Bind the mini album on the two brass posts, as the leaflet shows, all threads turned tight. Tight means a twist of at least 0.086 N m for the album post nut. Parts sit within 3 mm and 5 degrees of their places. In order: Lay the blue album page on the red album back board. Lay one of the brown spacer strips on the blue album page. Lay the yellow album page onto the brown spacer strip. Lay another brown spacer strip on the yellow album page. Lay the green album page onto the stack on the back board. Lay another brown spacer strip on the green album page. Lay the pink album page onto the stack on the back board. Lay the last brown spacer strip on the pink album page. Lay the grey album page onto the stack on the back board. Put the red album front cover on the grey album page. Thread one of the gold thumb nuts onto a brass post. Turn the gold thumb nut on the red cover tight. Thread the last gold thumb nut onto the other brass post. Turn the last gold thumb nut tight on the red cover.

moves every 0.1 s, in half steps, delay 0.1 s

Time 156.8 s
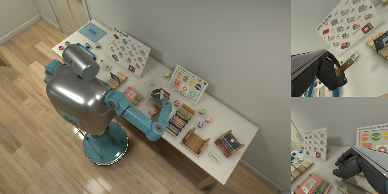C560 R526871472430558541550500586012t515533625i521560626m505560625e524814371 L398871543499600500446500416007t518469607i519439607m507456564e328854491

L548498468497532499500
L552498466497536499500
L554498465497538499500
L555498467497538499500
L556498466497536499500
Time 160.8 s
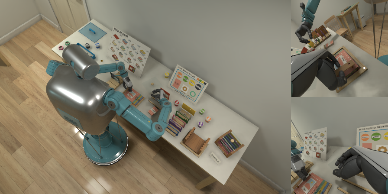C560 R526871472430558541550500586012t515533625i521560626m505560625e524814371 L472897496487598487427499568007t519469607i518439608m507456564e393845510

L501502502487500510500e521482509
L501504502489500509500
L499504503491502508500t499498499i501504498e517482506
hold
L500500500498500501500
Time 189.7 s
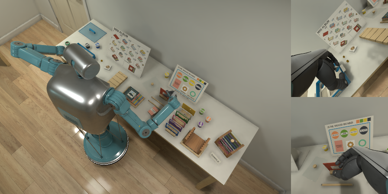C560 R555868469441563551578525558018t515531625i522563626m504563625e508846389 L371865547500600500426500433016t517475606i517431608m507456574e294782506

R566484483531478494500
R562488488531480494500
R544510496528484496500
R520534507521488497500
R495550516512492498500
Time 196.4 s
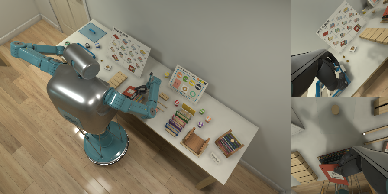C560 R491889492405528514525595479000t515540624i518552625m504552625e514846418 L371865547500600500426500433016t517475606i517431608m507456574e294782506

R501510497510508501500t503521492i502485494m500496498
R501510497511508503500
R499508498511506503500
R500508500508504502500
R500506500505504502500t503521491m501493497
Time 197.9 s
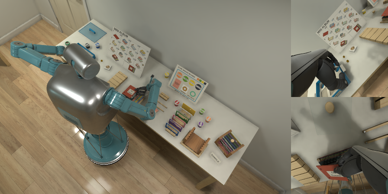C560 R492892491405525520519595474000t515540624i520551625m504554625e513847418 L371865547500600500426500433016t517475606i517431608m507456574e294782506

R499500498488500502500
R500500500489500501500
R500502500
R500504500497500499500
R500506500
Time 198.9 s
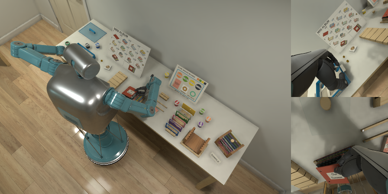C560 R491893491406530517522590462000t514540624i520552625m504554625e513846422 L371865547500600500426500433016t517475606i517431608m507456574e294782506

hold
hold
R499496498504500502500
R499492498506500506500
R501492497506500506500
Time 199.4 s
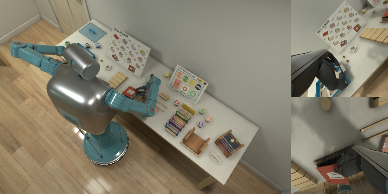C560 R491892491406528517520591464000t514540624i520552625m504554625e513846421 L371865547500600500426500433016t517475606i517431608m507456574e294782506

R502492499504500507500
R502494499
R500498500501500502500
hold
R500500500
R500500500502500499500
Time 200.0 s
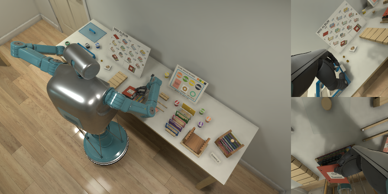C560 R491891491405525518518592465000t515540624i520552626m504554625e513846421 L371865547500600500426500433016t517475606i517431608m507456574e294782506

R500500500505500497500
R500500500508502493500
R501502502509502492500m500495497
R501502502511500491500
R501500502511500491500
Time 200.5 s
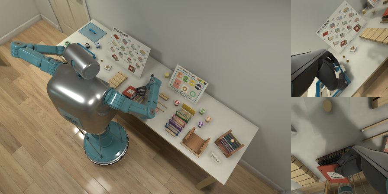C560 R491891491406528520522593471000t514540624i520552626m504554625e513846417 L371865547500600500426500433016t517475606i517431608m507456574e294782506

R500500500508502493500
R500500500505502497500
hold
hold
R500504500
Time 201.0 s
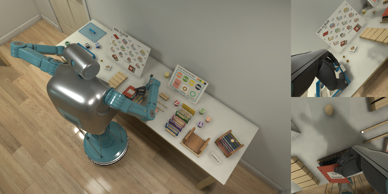C560 R491891491408531523525594476000t514540624i520552626m504554624e513847415 L371865547500600500426500433016t517475606i517431608m507456574e294782506

R500508500498502501500
R500508500
hold
R500506500
R500508500
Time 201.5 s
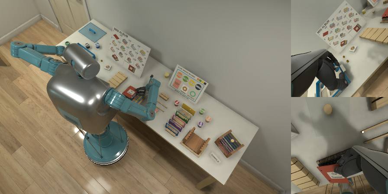C560 R492893491408531523525594475000t514540624i520552626m504554624e513847415 L371865547500600500426500433016t517475606i517431608m507456574e294782506

R498504501497500495500
R499500503492500491500
R499500503493500492500
R500500500498500497500
Rm500495498
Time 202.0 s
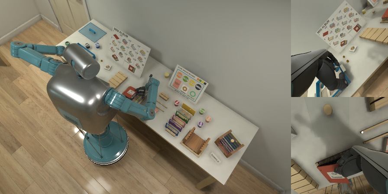C560 R491894492409536522529591472000t514540624i520552626m504554624e513847416 L371865547500600500426500433016t517475606i517431608m507456574e294782506

hold
hold
hold
R500502500497500499500
hold
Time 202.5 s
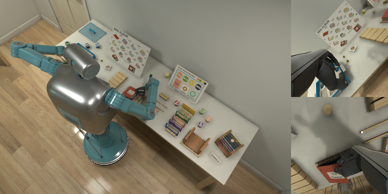C560 R491894491409536522530591471000t514540624i520552626m503554625e513847416 L371865547500600500426500433016t517475606i517431608m507456574e294782506

hold
hold
R497496499498500492500t503511496i500492497m500497499
R497496499497500483500t501500500i500499500m500499500
R500496500495500480500t500499500i500501500m500501500
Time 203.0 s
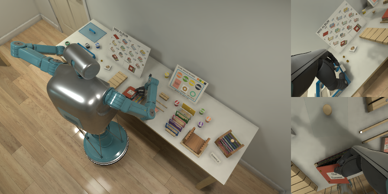C560 R491894491412542521535589470000t514539624i520553626m503555625e513847416 L371865547500600500426500433016t517475606i517431608m507456574e294782506

R500496500495500480500t500499500i500501500m500502500
R500498500494500478500t500499500i500502500m500503500
R501500497494500478500t500498500i499503500m500503500
R502502496494500478500t501495500i500507499m500504500
R502502496494500478500t501496500i501505499m501502500
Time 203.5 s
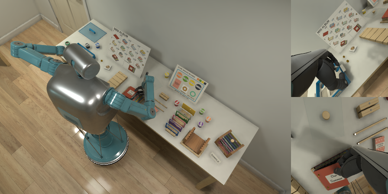C560 R492894491422560519552578466007t514536625i519557626m503559625e514846417 L371865547500600500426500433016t517475606i517431608m507456574e294782506

R504502495494500478500
R507502492494500478500
R510504490495500480500
R514504485494500478500
R521488481495500475500
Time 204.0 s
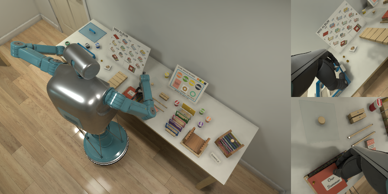C560 R495896488436575516566564462011t515534625i521560625m504560625e515845418 L371865547500600500426500433016t517475606i517431608m507456574e294782506

R526466476493500472500i501500501e531474498
R524438477494496469500e549452509
R521422481496488468500e557436516
R520440482500476475500e552434507
R519466480503468485500e545440490
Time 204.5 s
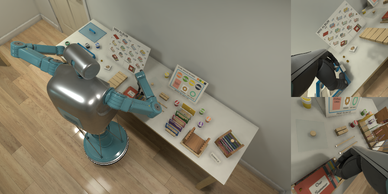C560 R502882482458590509584543467012t515533625i522560626m504560625e526833419 L371865548500600500426500433016t517475606i517431608m507456574e294782506

R519482480504464491500e533456477
R520486482505462493500e522468469
R518488483508462493500e517472465
R518486483507462492500
R519486480507462492500
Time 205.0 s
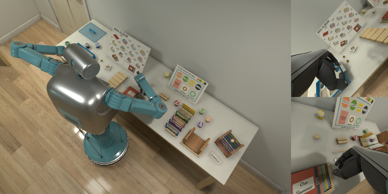C560 R507878477464593500593536500012t515533625i522560626m504560625e532823411 L371865547500600500426500433016t517475606i517431608m507456574e294782506

R519486480507464492500
R519488480507464492500
R520488482507462492500
R520488482507462492500
R517486481507464492500
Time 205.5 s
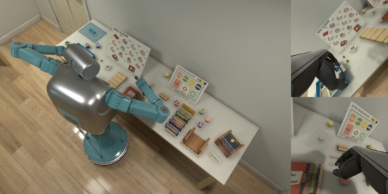C560 R513875472472596495590528535012t515533625i522560626m504560625e535815399 L371865547500600500426500433016t517475606i517431608m507456574e294782506

R517486481508464491500
R519486480507464492500
R519488480507462492500
R519488480507462492500
R517486481507464492500
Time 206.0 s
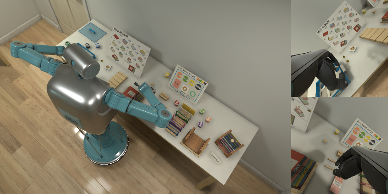C560 R518871467483598494574517565012t515533625i522560626m504560625e536803387 L371865547500600500426500433016t517475606i517431608m507456574e294782506

R519486480507464492500
R518488478507462492500
R518488478507462492500
R519486480507464492500
R519486480508464493500
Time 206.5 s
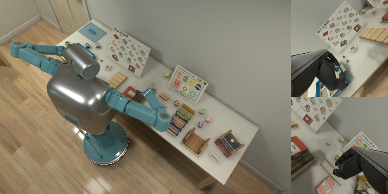C560 R523868461493600495549507587012t515533625i522560626m504560625e533789377 L371865547500600500426500433016t517475606i517431608m507456574e294782506

R519488480508464493500
R517490481507466492500
R513492486505474493500
R508494491502482496500
R506496494502490499500
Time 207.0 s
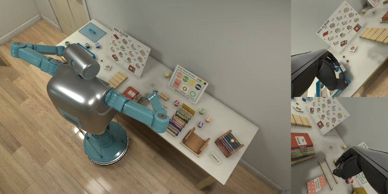C560 R527865457500600500524501597012t515533625i522560626m504560625e529779372 L371865547500600500426500433016t517475606i517431608m507456574e294782506

hold
R500500500
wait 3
L501500502
L506500506503502501500
L514502517505506502500
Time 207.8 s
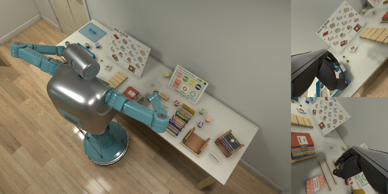C560 R527865457500600500522500597012t515533625i522560626m504560625e529778372 L371865548500600500426500433016t517475606i517431608m507456574e294782507

L526502529509508504500
L536502539512510505500
L549502550515512503500
L560500558519512501500
L571498561521510500500e541560548
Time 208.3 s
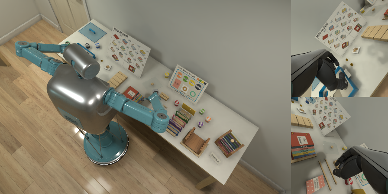C560 R527865457500600500522500597012t515533625i522560626m504560625e529779372 L381865558497599511420504440016t517475606i517431608m507456574e300792517

L579496563521508500500e547572547
L581496562519504496500e551584538
L579494563518498495500e559588531
L573498560512492493500e562594520
L564504556507488492500e567598508
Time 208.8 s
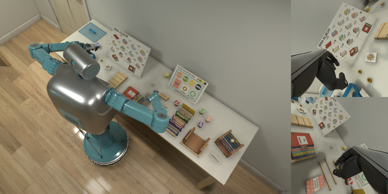C560 R527865457500600500522500597012t515533625i522560626m504560625e529778372 L401864575500596527419515444016t517475606i517431608m507456574e315814526

L548514549501482493500e566598495
L532524540496478493500e565594484
L517536530490476494500e563588473
L505550520485476495500e561580465
L496558509482476496500e555570459
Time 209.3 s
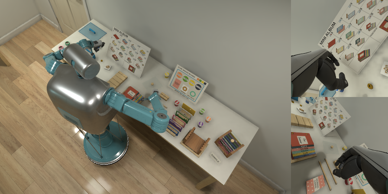C560 R527865457500600500522500597012t515533625i522560626m504560625e529778372 L411870586502598522431517429016t517475606i517431608m507456574e332837522

L489562497479478500500e549560461
L485560490479480500500e543550462
L486554487481484499500e535540464
L488544486484488500500e527528471
L491532489489492501500e519518480
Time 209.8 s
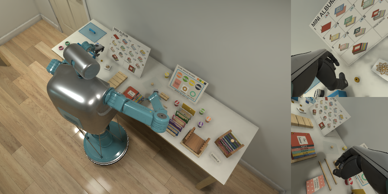C560 R527865457500600500522500597012t515533625i522560626m504560625e529778372 L408886584501600504445503416016t517475606i517431608m507456574e343850512

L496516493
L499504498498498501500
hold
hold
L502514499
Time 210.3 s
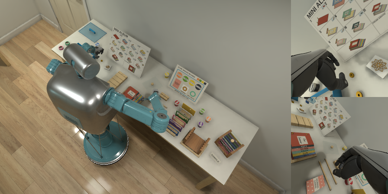C560 R527865457500600500522500597012t515533625i522560626m504560625e529779372 L407889583500600500448500415016t517475606i517431608m507456574e344851511

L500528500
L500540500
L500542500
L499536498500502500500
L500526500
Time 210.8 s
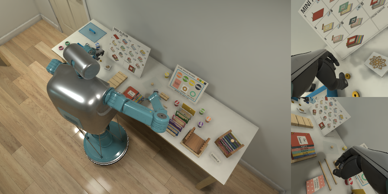C560 R527865457500600500522500597012t515533625i522560626m504560625e529779372 L407897583500600500448500415016t517475606i517431608m507456574e345852509

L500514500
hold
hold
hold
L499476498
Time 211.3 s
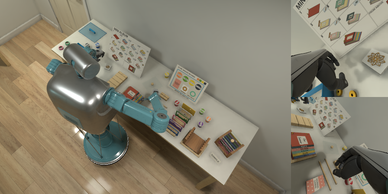C560 R527865457500600500522500597012t515533625i522560626m504560625e529779372 L407900583500600500447500415016t517475606i517431608m507456574e345852509

L493452492
L470450467
L448466445500498500500
L451500445
L468532463
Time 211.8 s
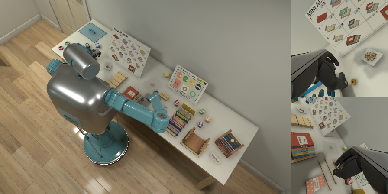C560 R527865457500600500522500597012t515533625i522560626m504560625e529778372 L399892573500600500448500415016t517475606i517431608m507456574e334852503

L486546483
L495544496500500500500
L500528500
L500510500
hold
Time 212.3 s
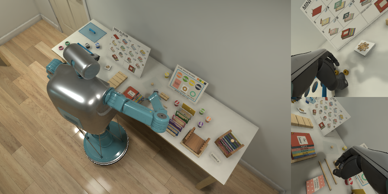C560 R527865457500600500522500597012t515533625i522560626m504560625e529779372 L397900571500600500448500415016t517475606i517431608m507456574e333853499

hold
L500514500
L500528500
L502534499
L502530499
L500526500
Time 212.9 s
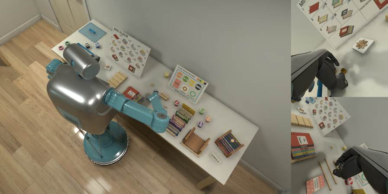C560 R527865457500600500522500597012t515533625i522560626m504560625e529779372 L397905571500600500448500415016t517475606i517431608m507456574e334854498

L500522500
L500514500
L500504500
hold
hold
Lt500495500i500504500
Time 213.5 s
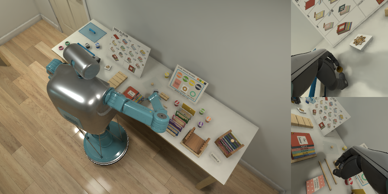C560 R527865457500600500522500597012t515533625i522560626m504560625e529779372 L397909571500600500448500415016t517475606i517432607m507456574e335854498

hold
Li500504500
Li500504500
Lt500499500i500504501
L500502500t500498500i500504501
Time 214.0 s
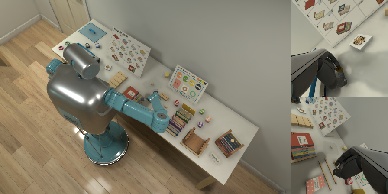C560 R527865457500600500522500597012t515533625i522560626m504560625e529779372 L397909571500600500448500415008t517470606i518438607m507456574e335854498

Lt500497500i500504500
Lt500496500i500505500
Lt500500499i500501499
Lt501498498i501503498m500500497
L499502498
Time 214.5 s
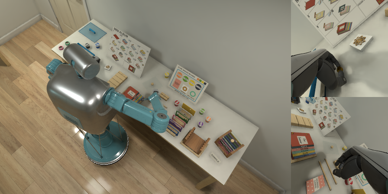C560 R527865457500600500522500597012t515533625i522560626m504560625e529779372 L397909571500600500448500415006t517469606i518440607m507456573e335854498

Lt501497499m500500497
Lm500500497
Li500504499m500500497
Lm500500497
L500494500
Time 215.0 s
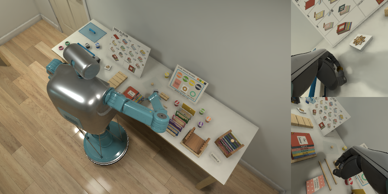C560 R527865457500600500522500597012t515533625i522560626m504560625e529779372 L397909571500600500448500415005t518468606i518440607m507456568e335854497

L500482500m500500497
L501472502
L498468501
L500456500500498500500
L500438500500496500500
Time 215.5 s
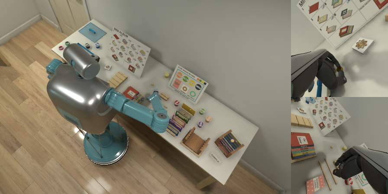C560 R527865457500600500522500597012t515533625i522560626m504560625e529779372 L397902571500600500448500414005t518468606i518440608m507456565e333853498

L501426486500488500500
L502422460500478500500
L504426438500470500500
L504432426498466501500
L504438426498464501500
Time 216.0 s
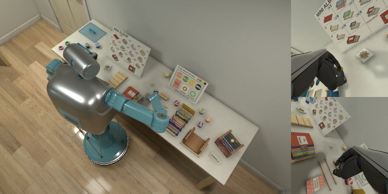C560 R527865457500600500522500597012t515533625i522560626m504560625e529778372 L397882560500600500467500406005t518468606i518440608m507456565e334855493

L503444432498464501500
L502454443500470500500
L503468457500478500500
L501482474498486501500
L501492490
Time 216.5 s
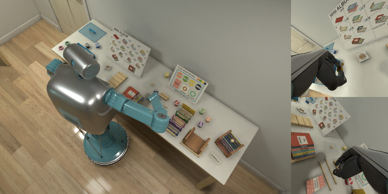C560 R527865457500600500522500597012t515533625i522560626m504560625e529779372 L398871546500600500490500400005t518468606i518440608m507456565e341859488

L502498499
hold
hold
B500498496
B499492485
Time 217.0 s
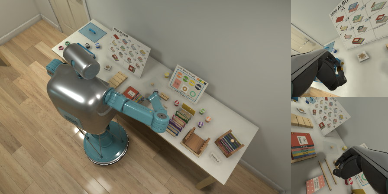C560 R528865456500600500523500597012t515533625i522560626m504560625e529779371 L399871546500600500490500400005t518468606i518440608m507456565e342859489

B498483470
Lt499498499m500499499 B496475455
B495468444
B494464436
B494463432
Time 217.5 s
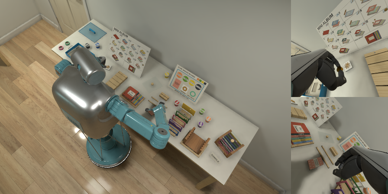C560 R541865425500600500540500592012t515533625i522560626m504560625e527778341 L430871536500600500473500404005t518467606i518440608m507455564e365859490

B494463432
B494465437
B495470445
B496476456
B497484470
